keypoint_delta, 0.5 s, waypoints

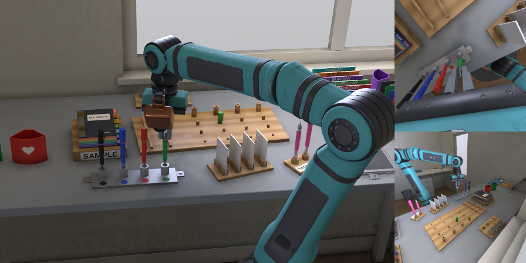R -55 912 1471, 1 100 -3, 99 -2 -14, 11. Camera 1047, 2 52 85, 100 -3 0

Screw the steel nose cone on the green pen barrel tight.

R500501500514500507486500492
